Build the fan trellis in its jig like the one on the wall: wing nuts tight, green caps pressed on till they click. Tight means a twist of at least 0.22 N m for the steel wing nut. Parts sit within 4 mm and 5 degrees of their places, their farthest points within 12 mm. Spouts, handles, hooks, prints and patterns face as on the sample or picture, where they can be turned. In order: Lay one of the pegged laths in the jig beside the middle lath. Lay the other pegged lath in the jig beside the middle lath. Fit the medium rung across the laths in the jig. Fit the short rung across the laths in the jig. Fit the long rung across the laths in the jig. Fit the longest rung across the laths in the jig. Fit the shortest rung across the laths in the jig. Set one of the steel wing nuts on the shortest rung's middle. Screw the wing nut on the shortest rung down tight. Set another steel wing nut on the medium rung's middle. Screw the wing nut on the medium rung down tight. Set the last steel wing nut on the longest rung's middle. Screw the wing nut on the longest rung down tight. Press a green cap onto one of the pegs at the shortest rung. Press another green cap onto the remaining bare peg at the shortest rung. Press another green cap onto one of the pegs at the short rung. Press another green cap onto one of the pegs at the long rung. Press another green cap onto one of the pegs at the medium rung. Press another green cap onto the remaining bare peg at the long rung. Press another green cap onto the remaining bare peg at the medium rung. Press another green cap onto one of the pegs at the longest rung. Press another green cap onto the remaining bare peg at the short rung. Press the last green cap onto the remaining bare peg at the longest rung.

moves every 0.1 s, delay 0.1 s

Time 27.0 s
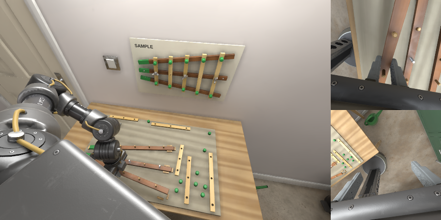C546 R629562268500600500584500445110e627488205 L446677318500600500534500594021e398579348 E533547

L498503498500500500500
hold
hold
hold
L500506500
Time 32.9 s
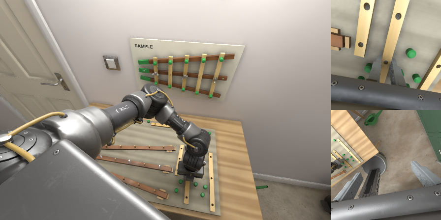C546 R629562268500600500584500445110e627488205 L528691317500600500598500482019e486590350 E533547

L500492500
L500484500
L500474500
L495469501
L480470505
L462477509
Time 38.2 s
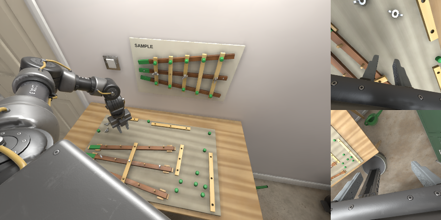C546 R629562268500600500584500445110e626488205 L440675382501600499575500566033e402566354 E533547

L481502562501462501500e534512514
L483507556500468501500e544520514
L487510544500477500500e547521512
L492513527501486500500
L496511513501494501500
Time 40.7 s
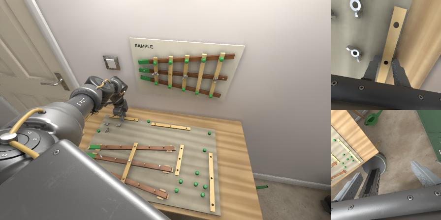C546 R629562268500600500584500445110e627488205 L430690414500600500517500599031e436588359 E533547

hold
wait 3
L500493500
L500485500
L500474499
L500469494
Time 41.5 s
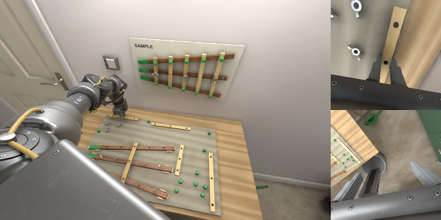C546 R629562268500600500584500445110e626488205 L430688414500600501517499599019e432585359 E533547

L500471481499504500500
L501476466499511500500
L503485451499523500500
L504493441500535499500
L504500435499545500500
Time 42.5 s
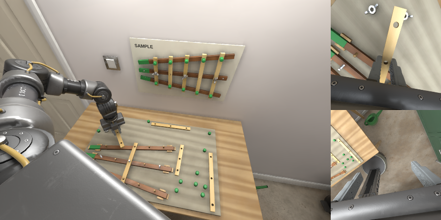C546 R629562268500600500584500445110e627488205 L432675371500600501593500538019e392565348 E533547

L503502439500536500500
L503504446499525500500
L503508461499513500500
L502510476
L501508490
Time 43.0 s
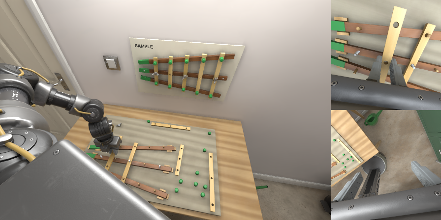C546 R629562268500600500584500445110e627488205 L433676344500600500599500484019e387566343 E533547

L500503497
hold
hold
hold
L500506500
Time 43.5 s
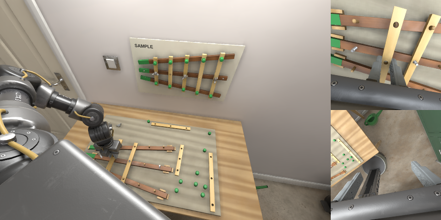C546 R629562268500600500584500445110e627488205 L434679340500600500598500482019e387568343 E533547

L500513500
L500516500
L500515500
L500514500
L500512500
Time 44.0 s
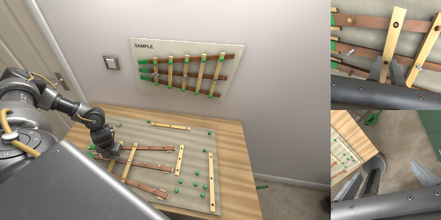C546 R629562268500600500584500445110e627488205 L434684340500600500598500482019e389571344 E533547

L500507500
hold
hold
L500501500500500500514
hold
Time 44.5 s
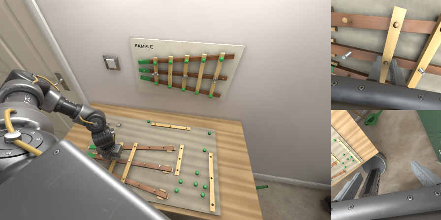C546 R629562268500600500584500445110e627488205 L434687340500600500598500482019e390572345 E533547

hold
hold
L500496500
L500488499
L502479501
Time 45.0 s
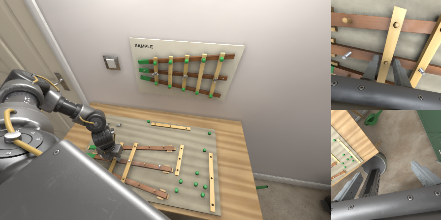C546 R629562268500600500584500445110e627488205 L434687340500600500598500482033e390572345 E533547

L505470503
L516472512500504500500e505488507
L532482524500511500500e524495520
L546492535500519500500e541502529
L553497540500525500500e549506530
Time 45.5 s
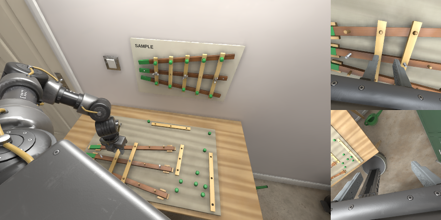C546 R629562268500600500584500445110e627488206 L443676347500600500596500473033e392567347 E533547

L554499541500531500500e552505528
L553500540500535500500e555502526
L552499539501537500500
L551499539501538500500
L552500539501539500500
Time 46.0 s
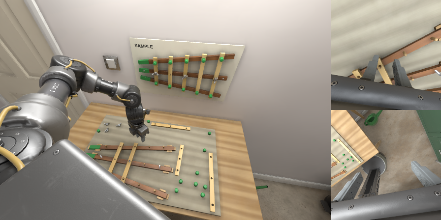C546 R629562268500600500584500445110e626488205 L466675365500600500571500429033e417569360 E533547

L553500540500539500500
L553500540500538500500
L553499540501535500500
L550501538501531500500
L546506535501526500500
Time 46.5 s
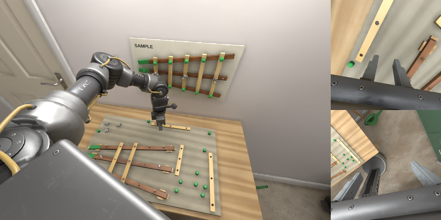C546 R629562268500600500584500445110e626488205 L496675386500600500508500400033e448569365 E533547

L535510528501519500500
L522513517501512500500
L509512509501506500500
hold
L499502501
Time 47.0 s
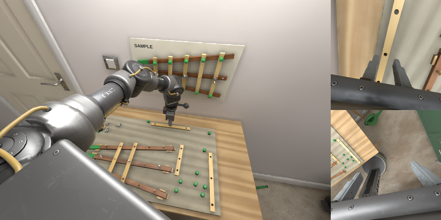C546 R629562268500600500584500445110e626488205 L509680396500600500483500402033e471574361 E533547

hold
L500500500500500500500
L500500500
hold
hold
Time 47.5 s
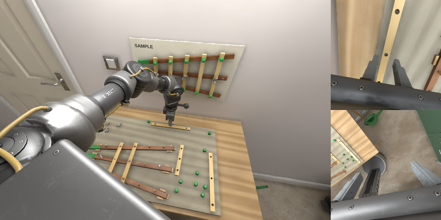C546 R629562268500600500584500445110e626488205 L509680396500600500483500402033e472575361 E533547

hold
hold
L499500500
L499500500
hold
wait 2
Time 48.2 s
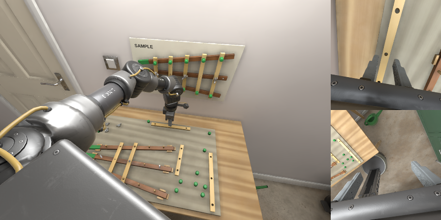C546 R629562268500600500584500445110e626488205 L508680396500600500483500402033e472575361 E533547

L500505500
L500511499
L501518499
L501520500
L501519500
L500514500
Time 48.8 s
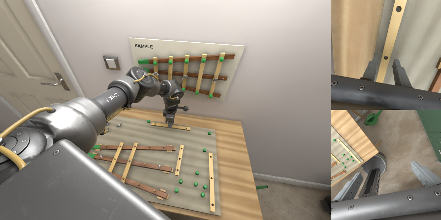C546 R629562268500600500584500445110e627488205 L509687396500600500483500402033e475580358 E533547

L500508500
hold
hold
L500500499500500500467
hold
hold
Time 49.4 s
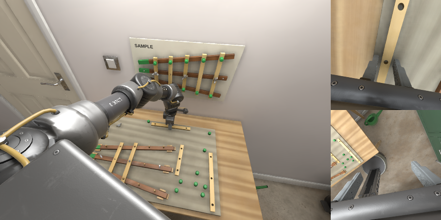C546 R629562268500600500584500445110e627488205 L509690396500600500483500402033e477584356 E533547

hold
hold
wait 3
L500493500
L500485500
L499474500
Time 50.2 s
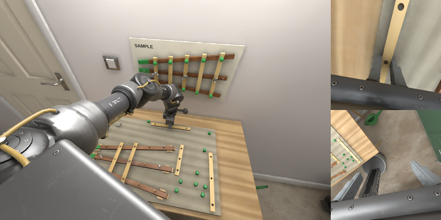C546 R629562268500600500584500445110e627488205 L509690396500600500483500402019e477583357 E533547

L497469496499499500500
L490470484499495500500
L483476469500489500500e456474515
L475486455500476500500e448485511
L471494447499464500500e448497505
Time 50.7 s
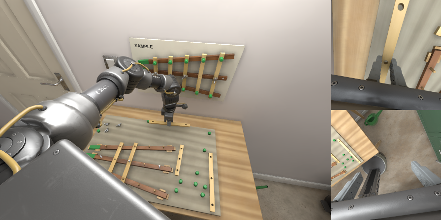C546 R629562268500600500584500445110e626488205 L505677390500600501490501401019e463570364 E533547

L469499444499455500500e449507500
L470501445499450500500e455511497
L469501444499447500500e459512495
L470501444499446500500e464511494
L470500444499449500500
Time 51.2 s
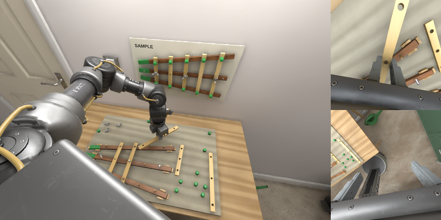C546 R629562268500600500584500445110e627488205 L490675364500600501562500421019e439572364 E533547

L470501445499455500500
L472503448499466500500
L474505454500476500500
L482508467500487500500
L490510481
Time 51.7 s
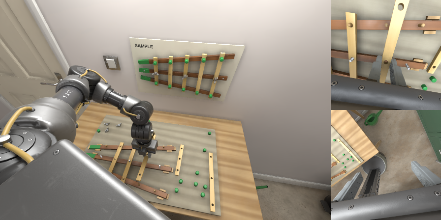C546 R629562268500600500584500445110e627488205 L476676338501600501598500478019e426579360 E533547

L496507493
L499503498
hold
hold
hold
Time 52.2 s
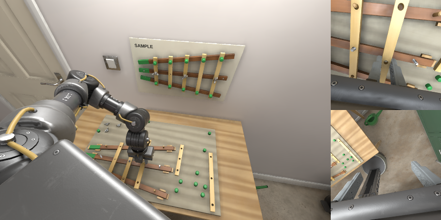C546 R629562268500600500584500445110e626488205 L473679333501600500598500483019e424582359 E533547

hold
hold
hold
L501500500
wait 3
L500506500
L499512501
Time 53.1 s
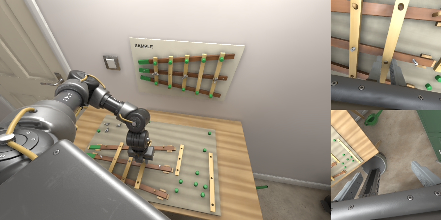C546 R629562268500600500584500445110e626488205 L473679333501600500598500482019e425582359 E533547

L499515501
L500515501500500500500
L500514500
L500512499
L500507500
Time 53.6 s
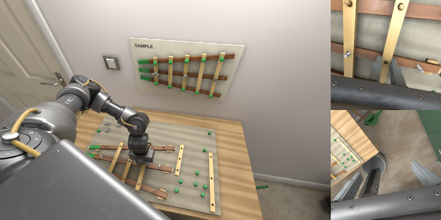C546 R629562268500600500584500445110e627488205 L473686333500600500598500482019e425586358 E533547

hold
hold
hold
L500501500500500500514
hold
hold
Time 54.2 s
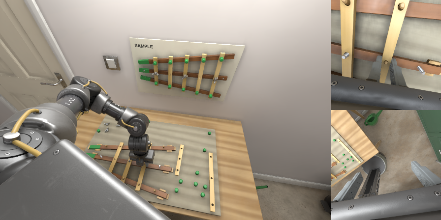C546 R629562268500600500584500445110e627488205 L473687333500600500598500482020e425587357 E533547

hold
L500498500
L500491500e502491504
L501483500e503488505
L505473499
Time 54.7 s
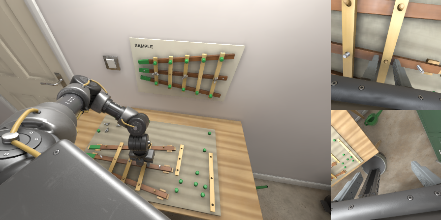C546 R629562268500600500584500445110e627488205 L473686333500600500598500482033e425586358 E533547

L513469497
L534476493
L553489489
L566497487
L569499487e578503499
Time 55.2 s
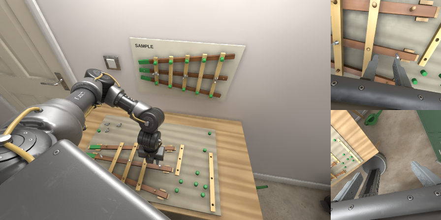C546 R629562268500600500584500445110e627488205 L489675330501600500598499482033e439582362 E533547

L568500486e579493496
L567500486e575492490
L567500486
L567500486
L566500487
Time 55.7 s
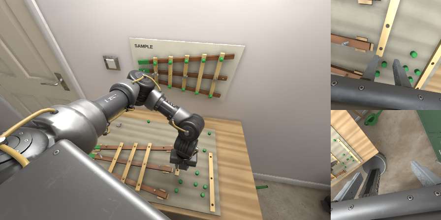C546 R629562268500600500584500445110e626488205 L519675324500600500598500482033e476581358 E533547

L566500487
L562503488
L556507488
L539512492
L522514496
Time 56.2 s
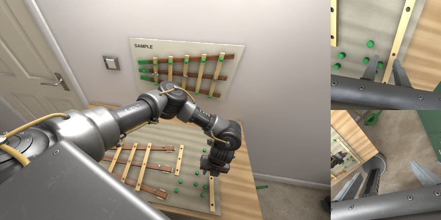C546 R629562268500600500584500445110e626488205 L551677317500600500598500483033e502583343 E533547

L507510500
hold
L499500501
L499500500500501500500
hold
